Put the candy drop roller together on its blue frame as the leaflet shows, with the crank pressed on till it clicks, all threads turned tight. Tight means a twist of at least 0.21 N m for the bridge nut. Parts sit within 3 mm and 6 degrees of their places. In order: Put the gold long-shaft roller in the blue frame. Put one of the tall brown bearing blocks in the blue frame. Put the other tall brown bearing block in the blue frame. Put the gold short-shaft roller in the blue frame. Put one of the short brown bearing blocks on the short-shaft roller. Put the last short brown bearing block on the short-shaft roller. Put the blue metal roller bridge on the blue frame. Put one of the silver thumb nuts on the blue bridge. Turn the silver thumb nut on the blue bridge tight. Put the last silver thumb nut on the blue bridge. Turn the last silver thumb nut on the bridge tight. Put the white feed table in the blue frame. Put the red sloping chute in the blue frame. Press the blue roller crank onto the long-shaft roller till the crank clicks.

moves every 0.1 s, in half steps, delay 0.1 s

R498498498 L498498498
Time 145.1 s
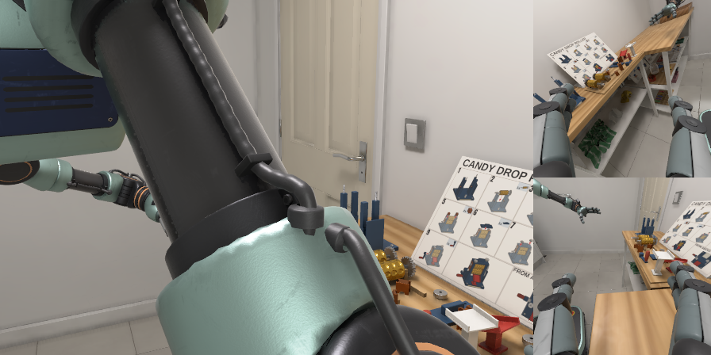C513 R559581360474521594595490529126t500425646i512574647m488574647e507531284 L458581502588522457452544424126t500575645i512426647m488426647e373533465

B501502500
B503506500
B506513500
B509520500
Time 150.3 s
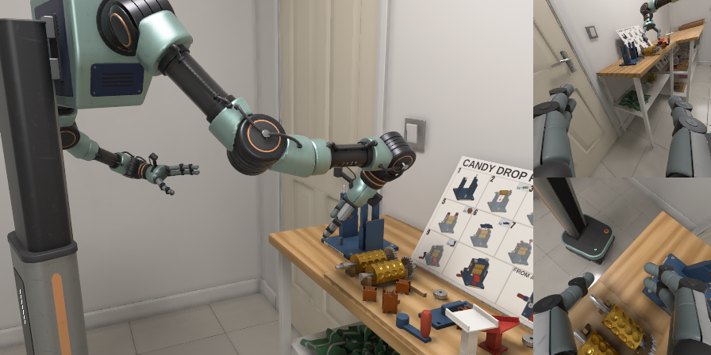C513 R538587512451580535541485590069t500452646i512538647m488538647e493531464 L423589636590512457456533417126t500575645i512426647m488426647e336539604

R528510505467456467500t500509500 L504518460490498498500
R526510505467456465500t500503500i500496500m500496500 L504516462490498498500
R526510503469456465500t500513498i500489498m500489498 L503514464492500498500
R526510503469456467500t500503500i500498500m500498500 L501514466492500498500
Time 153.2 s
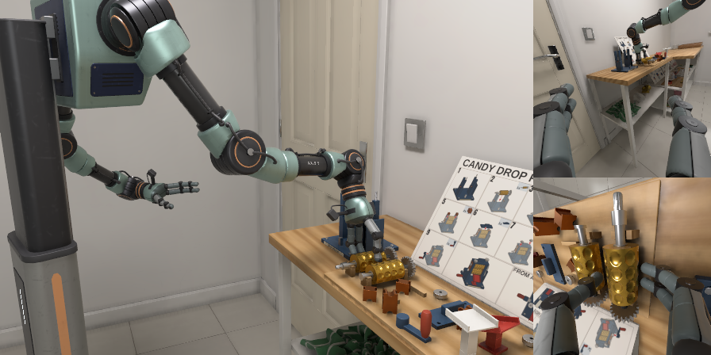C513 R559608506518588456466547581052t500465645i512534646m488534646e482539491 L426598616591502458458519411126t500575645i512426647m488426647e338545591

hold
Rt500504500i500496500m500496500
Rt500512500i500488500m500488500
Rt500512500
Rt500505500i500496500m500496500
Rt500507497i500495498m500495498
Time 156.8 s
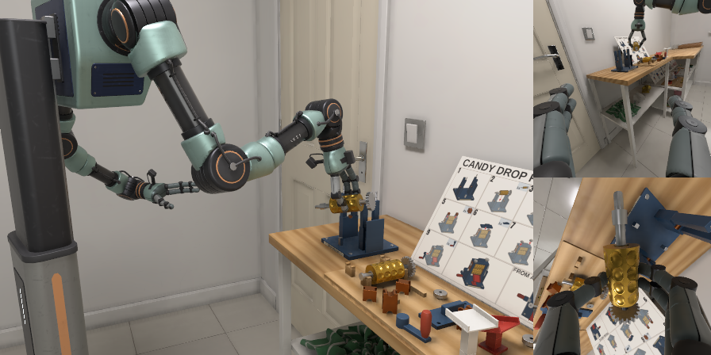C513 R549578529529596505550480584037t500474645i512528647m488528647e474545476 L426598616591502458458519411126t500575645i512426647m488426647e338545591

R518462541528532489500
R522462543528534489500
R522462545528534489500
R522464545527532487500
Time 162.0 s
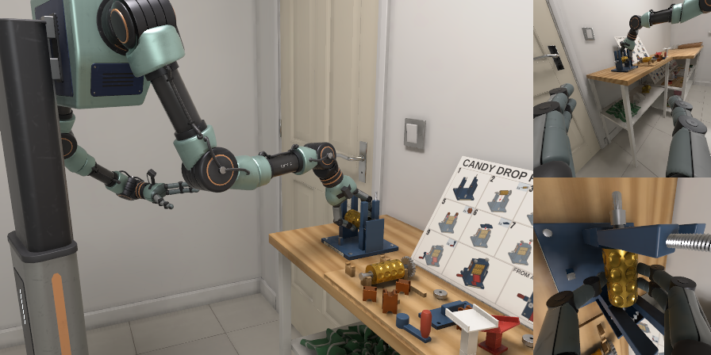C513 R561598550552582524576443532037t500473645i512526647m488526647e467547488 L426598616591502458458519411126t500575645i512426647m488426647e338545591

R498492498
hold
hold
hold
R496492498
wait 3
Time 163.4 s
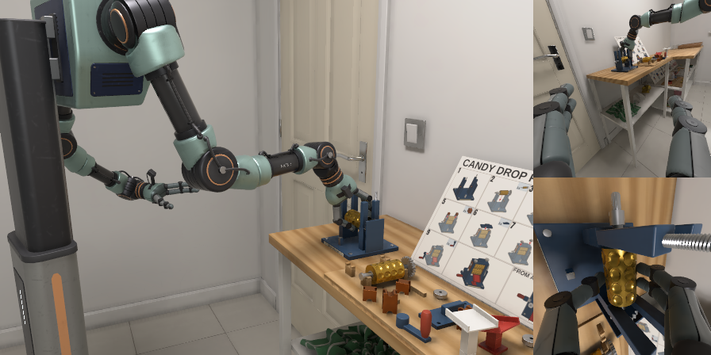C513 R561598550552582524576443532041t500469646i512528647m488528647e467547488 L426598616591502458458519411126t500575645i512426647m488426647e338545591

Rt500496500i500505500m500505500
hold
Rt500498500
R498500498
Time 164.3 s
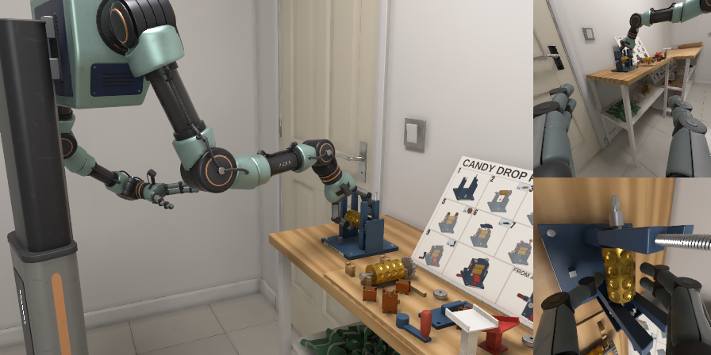C513 R560596549552582524576443532050t500466646i512533647m488533647e466547487 L426598616591502458458519411126t500575645i512426647m488426647e338545591

R475426483502504500500t500505500i500494500m500495500
R473416473504508502500t500505500i500495500m500494500
R484436451510524504500t500502500i500498500m500498500
R505472426516544507500t500508498i500493498m500494498
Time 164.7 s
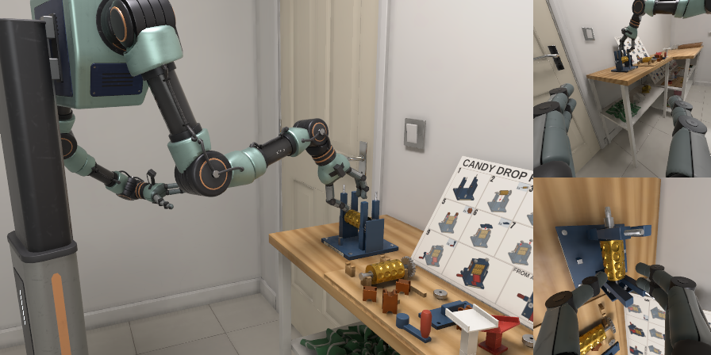C513 R555583547552582524576443530040t500471646i512527647m488528647e464548483 L426598616591502458458519411126t500575645i512426647m488426647e338545591

R518502413520556511500t500501500i500499500m500499500
R524510411522558511500t500506499i500495499m500495499
R522512409522560509500t500499501i500502501m500501501
R518512409522560509500i500502500
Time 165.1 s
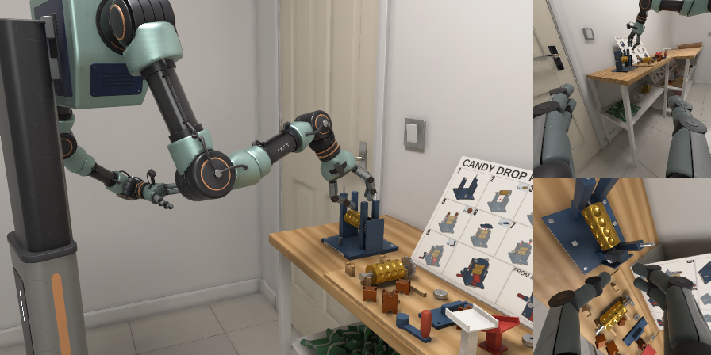C513 R558578528554583515584447490030t500476645i512522646m488523646e468547468 L426598616591502458458519411126t500575645i512426647m488426647e338545591

R512512409522560511500
R508510408522560511500m500501500
R502510406522560509500
R498512406524560509500
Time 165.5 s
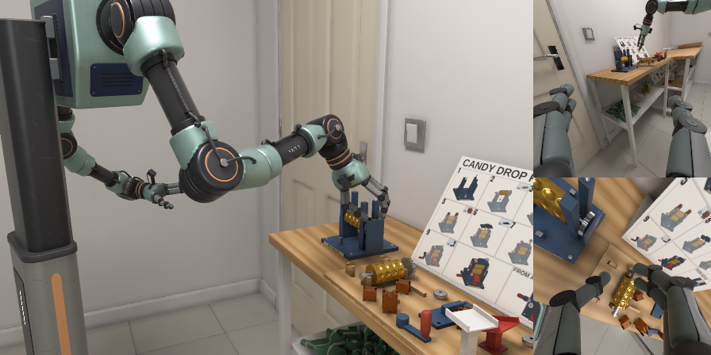C513 R561581509552586505573459446032t500475646i512524646m488524647e473541452 L426598616591502458458519411126t500575645i512426647m488426647e338545591

R492510404524560509500
R486510402522560511500
R482510403522560511500
R478512401522560511500
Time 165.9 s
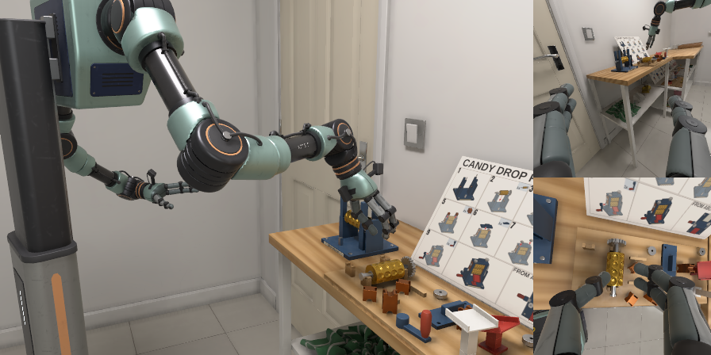C513 R560584488546589498544476413032t500475646i512524646m488524647e476528433 L426598616591502458458519411126t500575645i512426647m488426647e339545591

R476510407522556509500
R478508411520554509500
R483516427518544507500
R488528444514534505500
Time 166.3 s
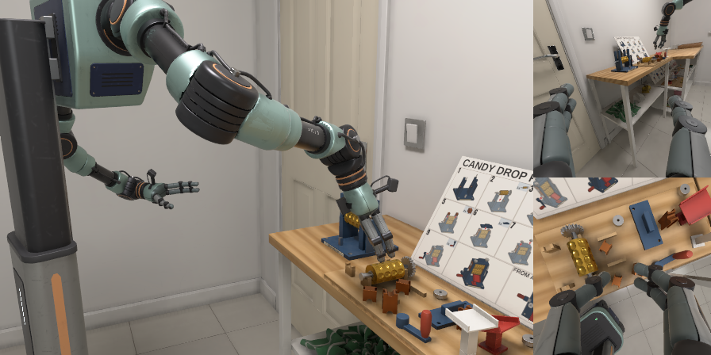C513 R556587467538592495504493400032t500475646i512524646m488524647e482504417 L426598616591502458458519411126t500575645i512426647m488426647e339545591

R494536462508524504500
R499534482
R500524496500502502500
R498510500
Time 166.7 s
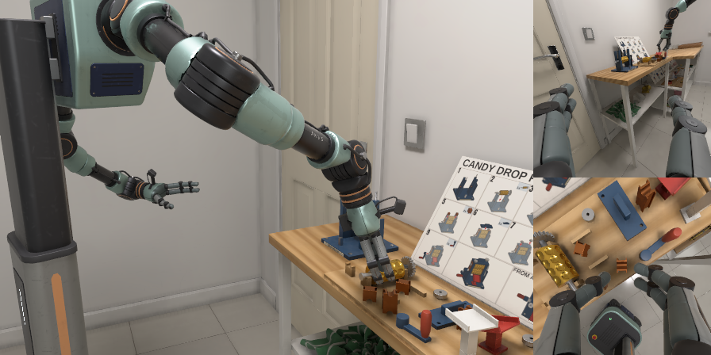C513 R555593459534594495486500401032t500475646i512524646m488524647e480503416 L426598616591502458458519411126t500575645i512426647m488426647e339545591

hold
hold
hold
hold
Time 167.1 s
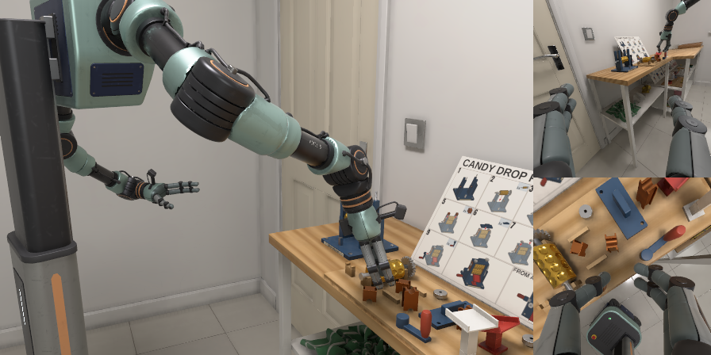C513 R555596459534594495486500401032t500475646i512524646m488524647e479506417 L426598616591502458458519411126t500575645i512426647m488426647e339545591

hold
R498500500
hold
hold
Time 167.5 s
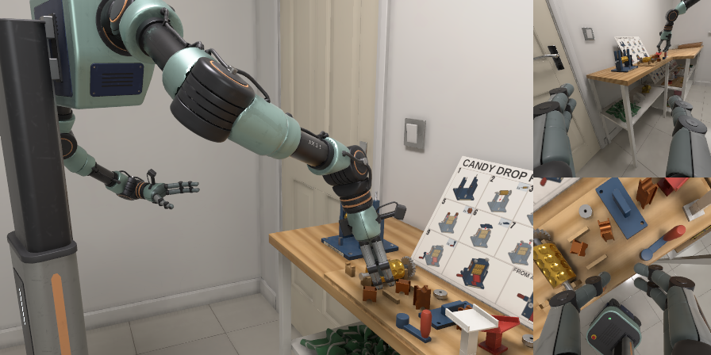C513 R555596459534594495486500401032t500475646i512524646m488524647e479506417 L426598616591502458458519411126t500575645i512426647m488426647e339545591

R500496500500500498500
R510496502500496494500
R522498505500492492500
R534500507500490488500
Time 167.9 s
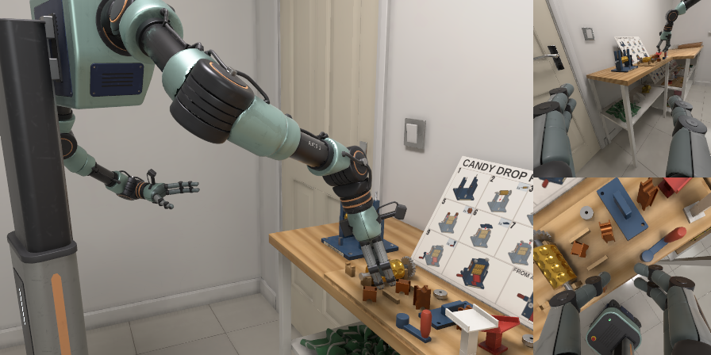C513 R556596459535593496487500401032t500475646i512524646m488524647e479507417 L426598616591502458458519411126t500575645i512426647m488426647e339545591

R542500508499488484500
R542500508499488484500
R538500506499488486500
R530500505500490488500
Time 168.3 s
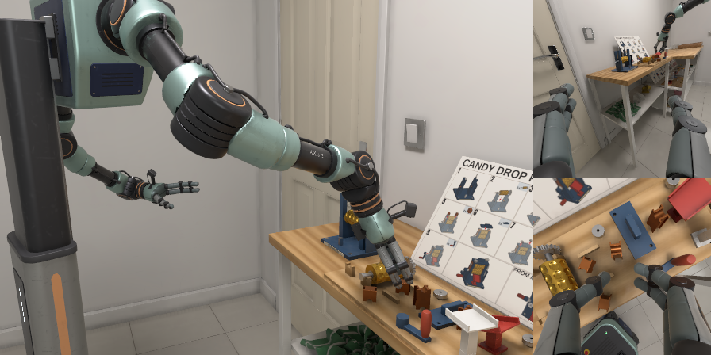C513 R564596460543590498495500400032t500475646i512524646m488524647e478514421 L426598616591502458458519411126t500575645i512426647m488426647e339545591

R522498505500492490500
R510498502
hold
hold
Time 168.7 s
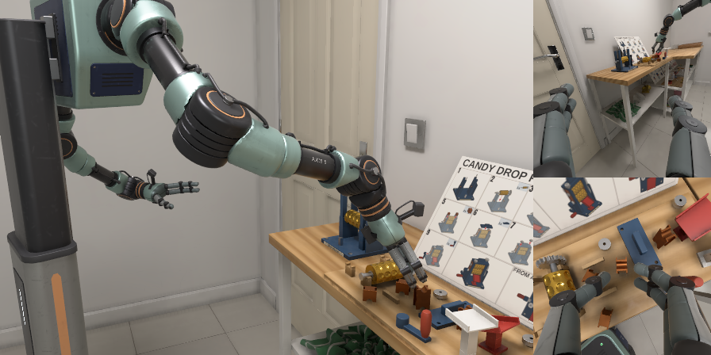C513 R571597462550587501502500400032t500475646i512524646m488524647e478517423 L426598616591502458458519411126t500575645i512426647m488426647e339545591

hold
R504510500
R512524500
R516530501
R516530501
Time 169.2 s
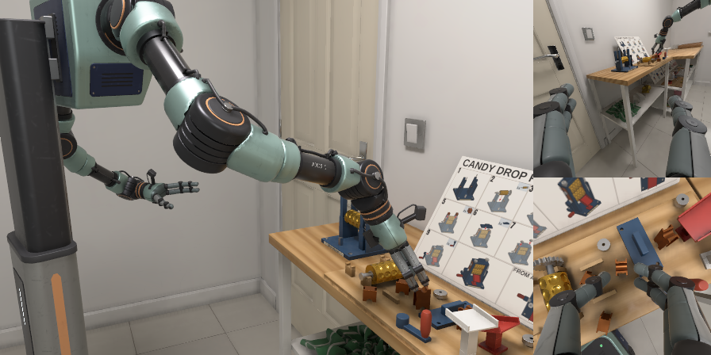C513 R571599462550587501502500400032t500475646i512524646m488524647e477520426 L426598616591502458458519411126t500575645i512426647m488426647e339545591

R514526499
R510518500
R502508500
hold
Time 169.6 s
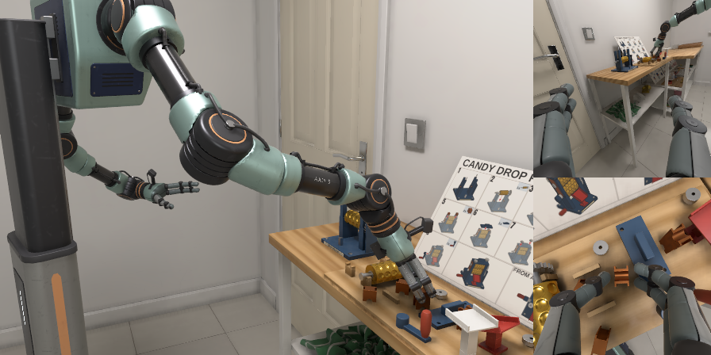C513 R575605462550587501502500400032t500475646i512524646m488524647e478526432 L426598616591502458458519411126t500575645i512426647m488426647e339545591

hold
Rt500505500i500496500m500496500
Ri500489500m500489500
Rt500505500
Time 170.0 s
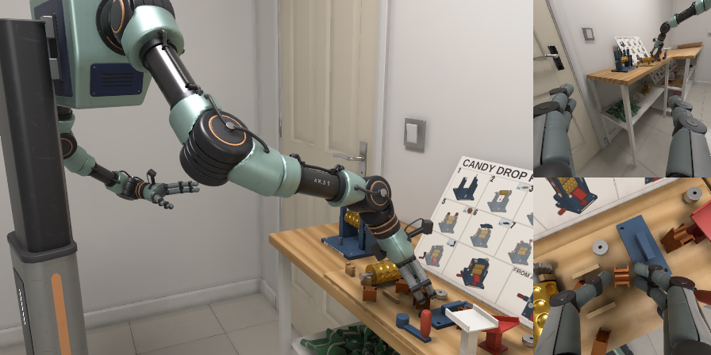C513 R575606462550587501502500400031t500476646i512524646m488524647e478527433 L426598616591502458458519411126t500575645i512426647m488426647e339545591

Rt500505500i500495500m500495500
Rt500505500i500497500m500497500
Rt500504499i500497499m500497499
Rt500511495i500490496m500489496
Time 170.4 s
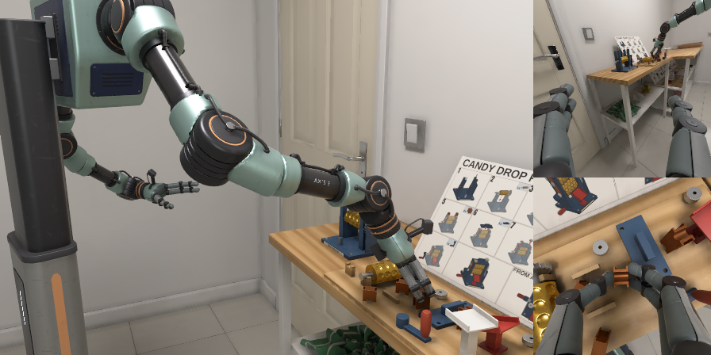C513 R575606462550587501502500400017t500481646i512516647m488516647e478527433 L426598616591502458458519411126t500575645i512426647m488426647e339545591

Rt500518491i500484493m500484493
Rt500516492i500486494m500486494
Rt500516493i500486495m500486495
Rt500517492i500485494m500485494
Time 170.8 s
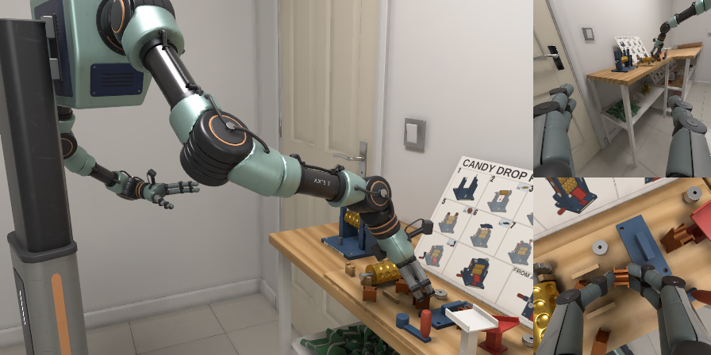C513 R576606462550587501502500400014t500483645i512514646m488514646e478527433 L426598616591502458458519411126t500575645i512426647m488426647e339545591

Rt500519492i500484494m500484494
R498496500
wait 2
R498476500t500518492i500485494m500485494
R496454506
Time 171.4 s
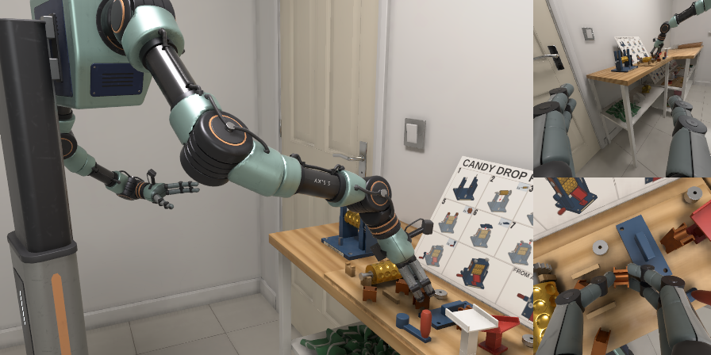C513 R576606462550587501502500400014t500483645i512514646m488514646e478527433 L426598616591502458458519411126t500575645i512426647m488426647e338545591

R491444526500496498500t500517493i500486494m500486494
R486444549500494500500
R485448573500492500500
R482452589500490500500
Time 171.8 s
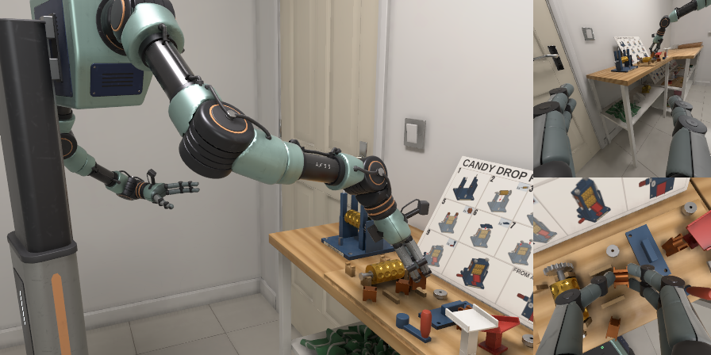C513 R574596468550586502504500400014t500483645i512514646m488514646e479522428 L426598615591502458458519411126t500575645i512426647m488426647e339545591

R480454597500490500500
R478456597500490500500
R478456595500490500500
R478456595500490500500
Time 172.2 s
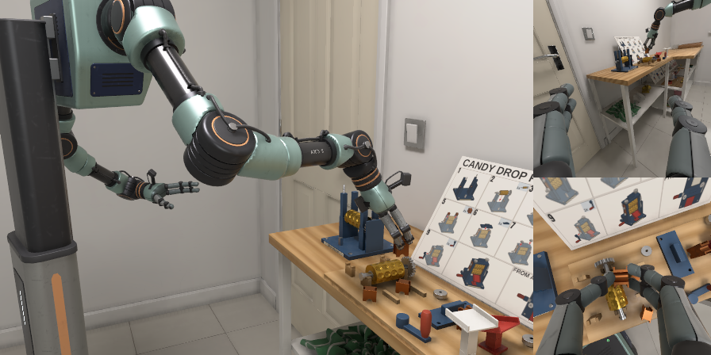C513 R570586488550586506511500401014t500483645i512514646m488514646e478528435 L426598616591502458458519411126t500575645i512426647m488426647e339545591

R480454595500490500500
R480454597500490500500
R480456595498490498500
R480456597498488498500
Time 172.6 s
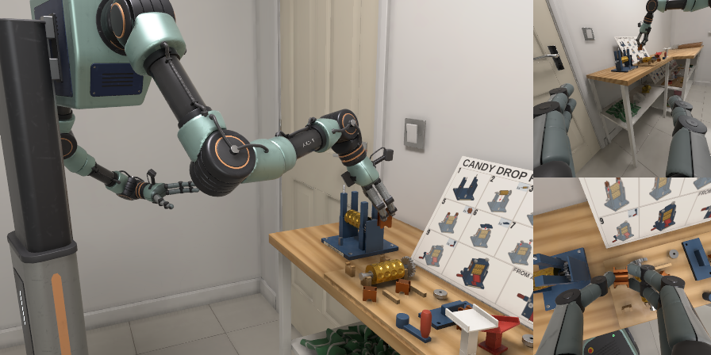C513 R566577509549586509518500402014t500483645i512514646m488514646e478537451 L426598616591502458458519411126t500575645i512426647m488426647e338545591

R480456595500490500500
R480456593500490500500
R480456593500490500500
R478456595500490500500
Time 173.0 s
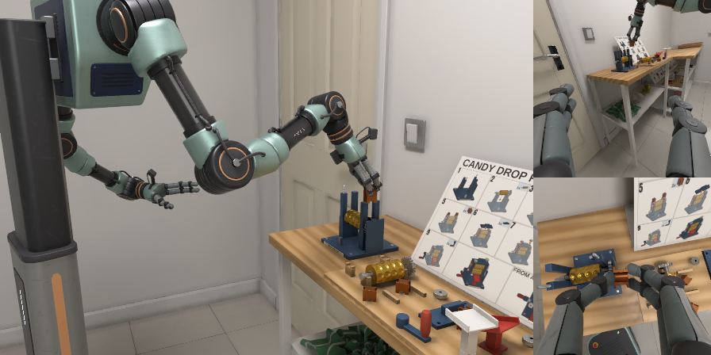C513 R562569527549586512525499403014t500483645i512514646m488514646e476543473 L426598616591502458458519411126t500575645i512426647m488426647e338545591

R480454595500490500500
R480456595500490500500
R480474589500490500500
R481494579500490498500
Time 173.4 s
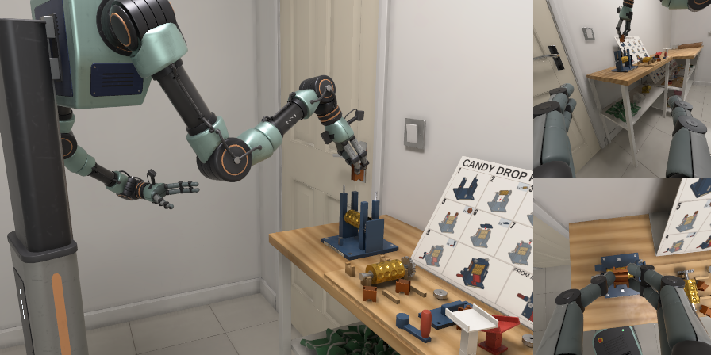C513 R557559551548586516533499406014t500483645i512514646m488514646e474543496 L426598616591502458458519411126t500575645i512426647m488426647e338545591

R490526546
R497552516
R498556496
R500540494
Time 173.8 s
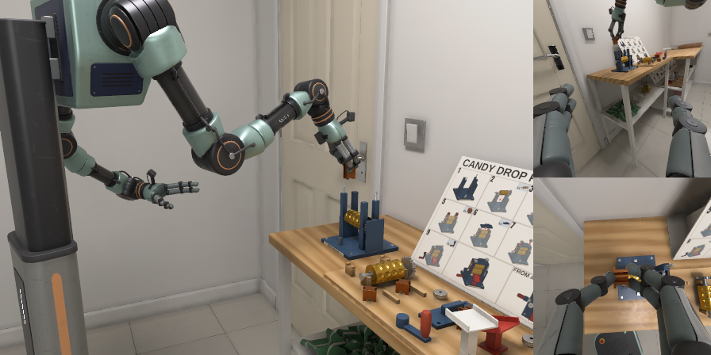C513 R555564563548586517537498407014t500483645i512514646m488514646e469542505 L426598616591502458458519411126t500575645i512426647m488426647e338545590

R500520496
hold
hold
hold
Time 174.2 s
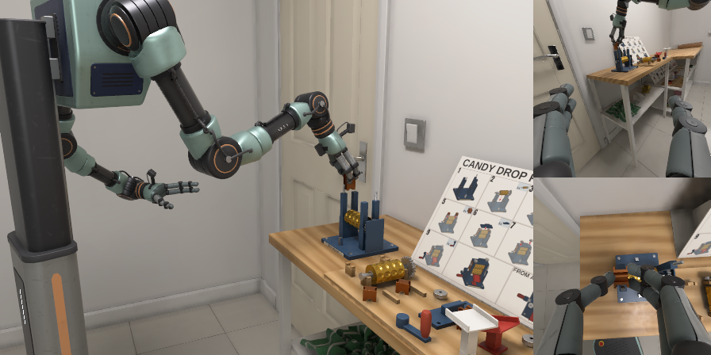C513 R555570562548586518538498407014t500483645i512514646m488514646e468543504 L426598616591502458458519411126t500575645i512426647m488426647e338545590

hold
hold
R500498496
R500498496
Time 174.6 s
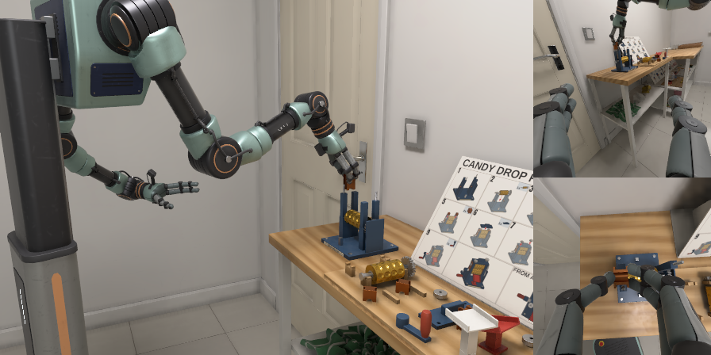C513 R555570562548586518538498407014t500483645i512514646m488514646e468543504 L426598616591502458458519411126t500575645i512426647m488426647e338545591

hold
hold
R500498496500500502500
R500500496498498502500
R500506496
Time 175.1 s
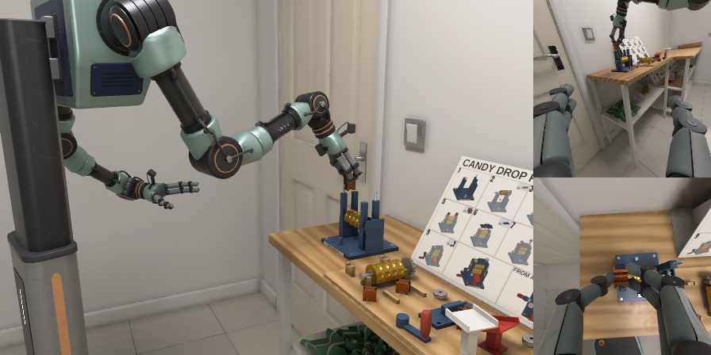C513 R555570562547587517538498407014t500483645i512514646m488514646e469543503 L426598616591502458458519411126t500575645i512426647m488426647e338545591

R500512496
R498514496
R498512498
R498508498
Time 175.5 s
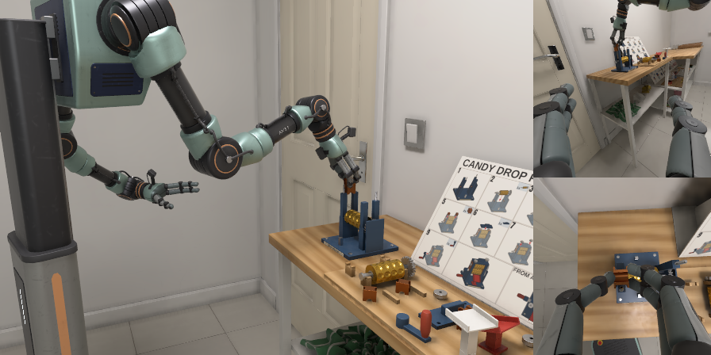C513 R555573562547587517538498408014t500483645i512514646m488514646e469543503 L426598616591502458458519411126t500575645i512426647m488426647e338545591

hold
hold
hold
R500510498
R500522498
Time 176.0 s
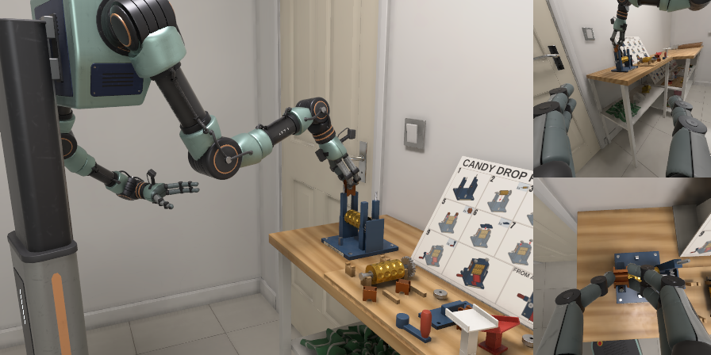C513 R555574562547587517538498408014t500483645i512514646m488514646e468543503 L426598616591502458458519411126t500575645i512426647m488426647e338545590

R498536496
R498544496
R498546496
R500542498
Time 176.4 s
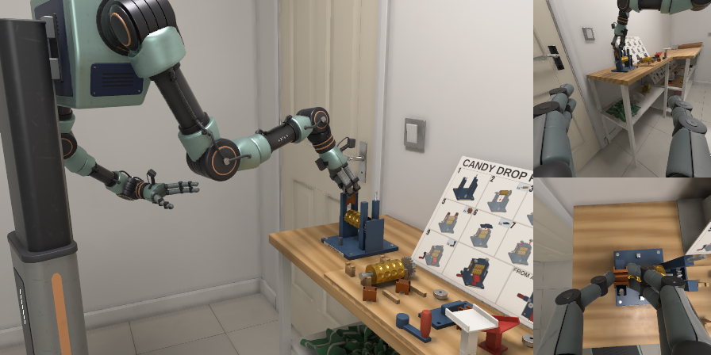C513 R555582562547587517538498408014t500483645i512514646m488514646e467544502 L426598616591502458458519411126t500575645i512426647m488426647e338545590

R500534498
R498522498
R498512496
hold
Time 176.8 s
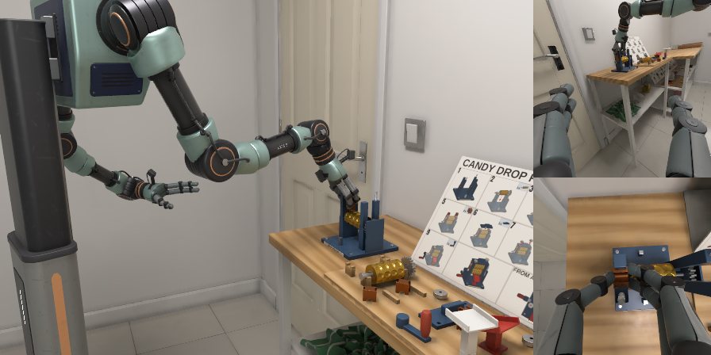C513 R555588562547586517538498408014t500483645i512514646m488514646e467544501 L426598616591502458458519411126t500575645i512426647m488426647e338545591

hold
R500500496500500502500
R498492496500500500500
R498492498
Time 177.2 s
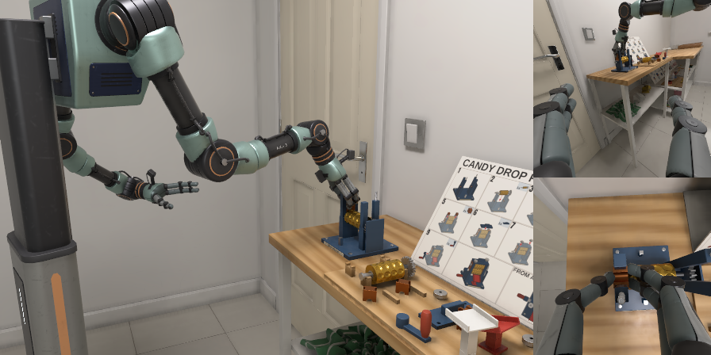C513 R555588562547586518538498408014t500483645i512514646m488514646e467544501 L426598616591502458458519411126t500575645i512426647m488426647e339545591

R498492498
hold
hold
hold
